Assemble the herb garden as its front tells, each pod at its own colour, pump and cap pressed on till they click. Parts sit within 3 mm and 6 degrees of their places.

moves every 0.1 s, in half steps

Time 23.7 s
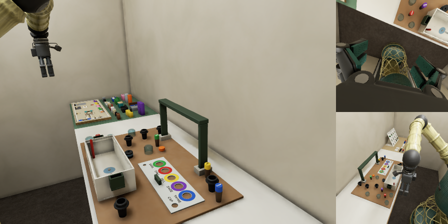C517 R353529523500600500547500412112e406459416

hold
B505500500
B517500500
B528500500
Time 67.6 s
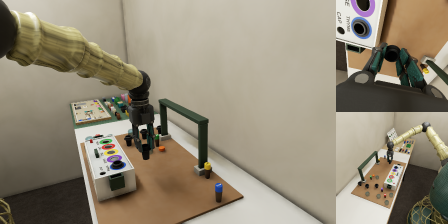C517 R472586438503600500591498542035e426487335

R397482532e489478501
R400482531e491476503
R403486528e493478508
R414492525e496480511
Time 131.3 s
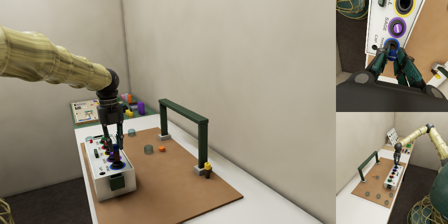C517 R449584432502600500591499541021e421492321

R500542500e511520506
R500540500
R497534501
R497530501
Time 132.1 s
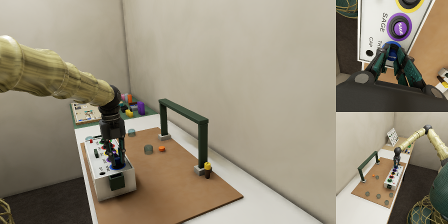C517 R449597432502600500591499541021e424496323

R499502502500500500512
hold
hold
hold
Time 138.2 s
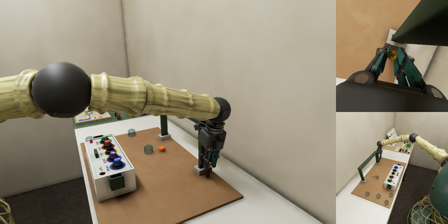C517 R535607438491597523591498541022e444519361

R482426490e484462465
R464418480e478458445
R440434466e469458421
R419454457e461462406
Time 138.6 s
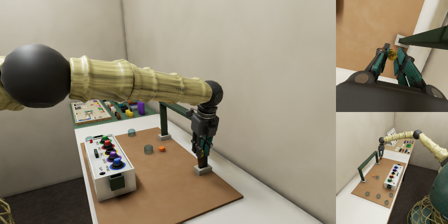C517 R525592433492597524591498540022e439510350

R407468455e456470402
R402474460e455478406
R399478467e455486412
R399478476e455494418
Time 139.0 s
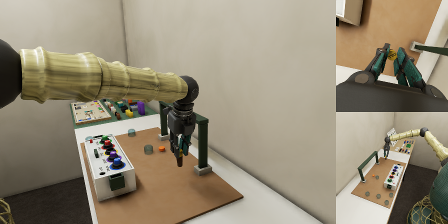C517 R504587425492597524591498540022e430505329

R395478485
R395478493
R393478505
R395478514500500500500
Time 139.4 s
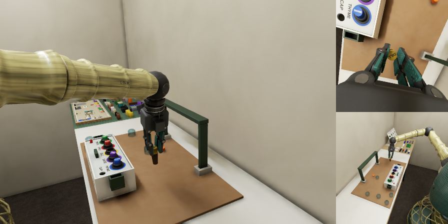C517 R482582425492597524591498540022e421503315

R397478528e478496472
R400478537e488496486
R405480547e497486503
R410478557e503476516
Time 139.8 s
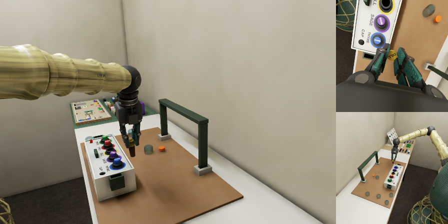C517 R461578433493597524592497540022e417501311

R414478565e511470531
R418478570e516466541
R425480577e519462550
R431484578e523462560
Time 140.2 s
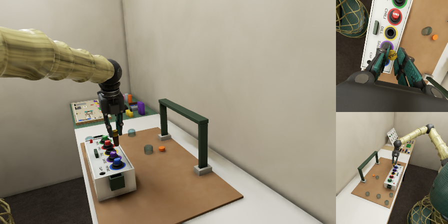C517 R444573448492597523591498540022e420494319

R441500573e524466562
R453520562e525480559
R472536541
R488542519
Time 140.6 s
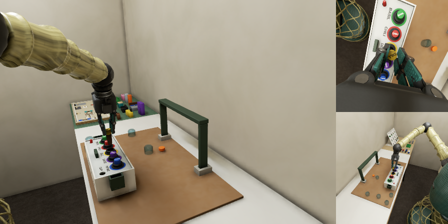C517 R436578459492597523591498540022e425489331

R497526503
R500508500
hold
hold
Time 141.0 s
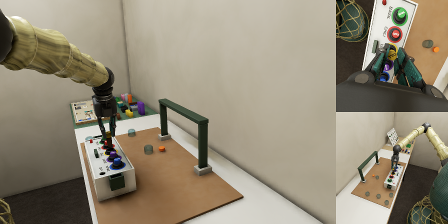C517 R436581460492597524591498540022e426490332

R500514500
R500530500499500502500
R500540500
R500542500
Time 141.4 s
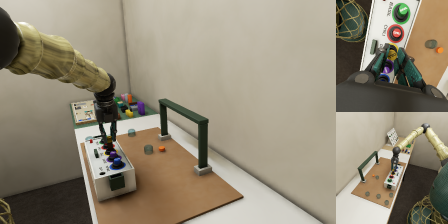C517 R436587460491597523591499540022e427491334

R498540499e510518507
R497534501e510518503
R499528502
R500524500
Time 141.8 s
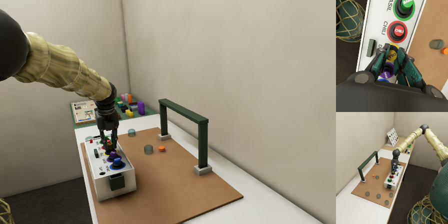C517 R436595459491597523591499540022e429494335

R500516500
R499510502
R499506502
R498504499500500500511
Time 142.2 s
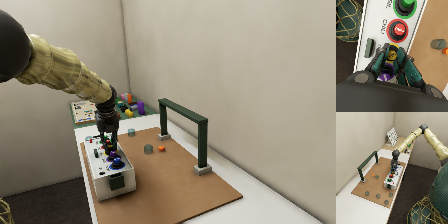C517 R436597460491597523592499540022e430495336

R498500499
hold
hold
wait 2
R500476500
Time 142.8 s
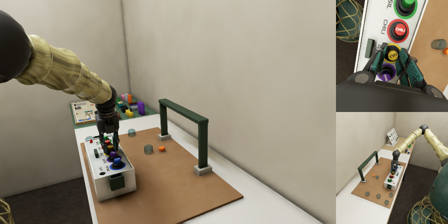C517 R436597459491597523592499540033e430495336

R503452505500500500533
R518446523496500499500e500476521
R538458544491500495500e514472555
R557490565489500494500e526474590
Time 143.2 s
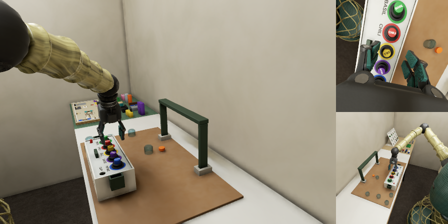C517 R440587464492598521591499540066e430490340

R566520576487500494500e533484614
R567536578485500493500e534496622
R570536577485500493500e530502621
R570536577487500494500e525508619
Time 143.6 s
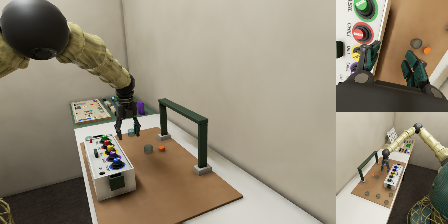C517 R455592480496599510591500541066e437489366

R568536576488500492500e519514617
R563538571488500492500e515520610
R556538562490502493500e512524599
R537540541494502494500e510526568
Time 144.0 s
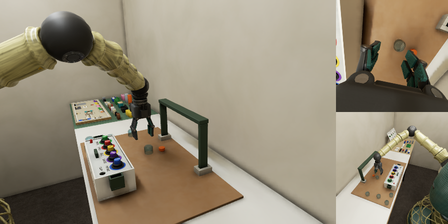C517 R468600495500600501591500540066e440493389

R519540521497500495500
R507526504
hold
R500500500
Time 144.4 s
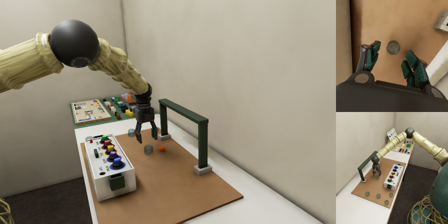C517 R471606498501600500591499540066e441496394

R500500500500500500500
R500500500
R500502500500500500489
R501518503
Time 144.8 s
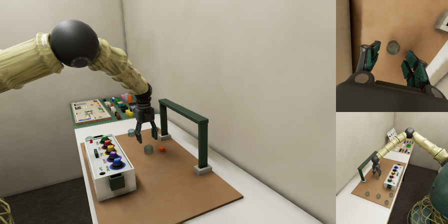C517 R471606498501600500591499540065e441496394

R503536505
R503546505
R501548504
R500540500e506524506
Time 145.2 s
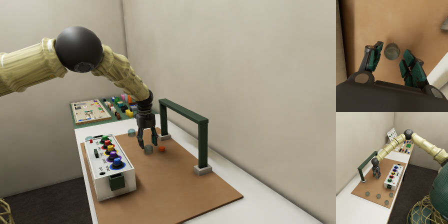C517 R472615499501600500591499540055e442500398

R498530499e506522502
R498522499
R500514500
R500506500
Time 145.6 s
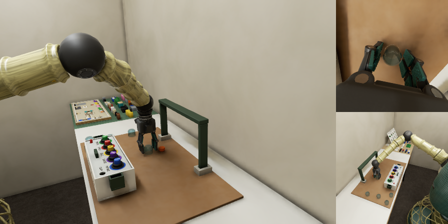C517 R472620498501600500591499540055e443504398

hold
R500500500500500500486
hold
hold
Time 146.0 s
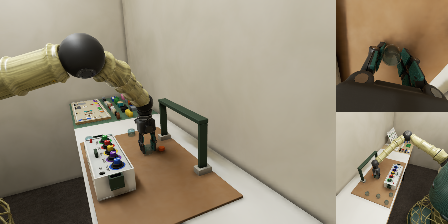C517 R472620498501600500591499540042e443504398

hold
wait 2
R498480499
R498456499
R490432497e492464480
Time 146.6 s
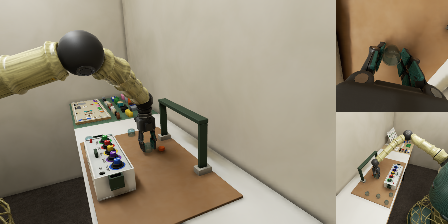C517 R472616498502600500591499540042e443501397

R480420491e489456469
R462420479e485448462
R447428470e481444454
R433442461e482452450
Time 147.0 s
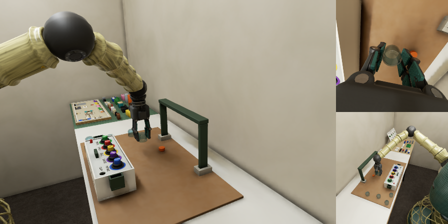C517 R464600494502600500591498540042e440490389

R425454459e483458448
R422462456e481460450
R420464455e480462451
R418464455e478464451
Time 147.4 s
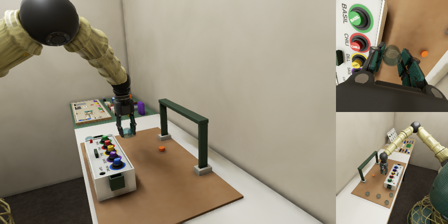C517 R448591485502600500591498540042e435481378

R419466457e479468453
R427472460e481472456
R436480465e484478465
R455500475e493492481
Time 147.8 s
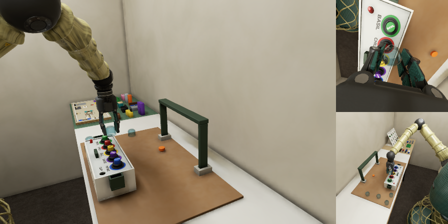C517 R432585476502600500591498540042e431475369

R476520488500500500500e501504496
R491520495
hold
hold
